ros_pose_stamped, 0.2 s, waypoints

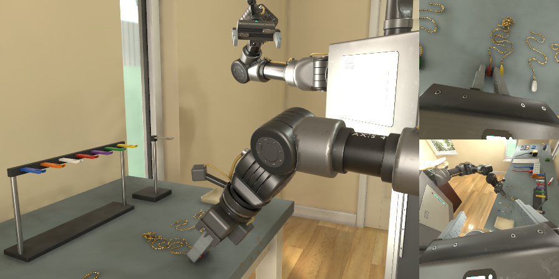R 341 -202 423, 26 85 -45, 96 -27 6, 110. L 598 187 16, 43 -42 -80, -69 -72 0, 18. Camera 724 793 333, -23 -96 -18, -97 24 -1
right_pose: {position: {x: 0.3410, y: -0.2025, z: 0.4227}, orientation: {x: -0.667, y: -0.528, z: -0.434, w: 0.297}}
right_gripper: {position: 0.1100}
left_pose: {position: {x: 0.5984, y: 0.1871, z: 0.0156}, orientation: {x: 0.880, y: -0.354, z: 0.295, w: 0.118}}
left_gripper: {position: 0.0184}

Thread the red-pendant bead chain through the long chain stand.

right_pose: {position: {x: 0.3413, y: -0.2027, z: 0.4226}, orientation: {x: -0.667, y: -0.528, z: -0.433, w: 0.297}}
left_pose: {position: {x: 0.5984, y: 0.1862, z: 0.0155}, orientation: {x: 0.880, y: -0.354, z: 0.294, w: 0.118}}
left_gripper: {position: 0.0004}
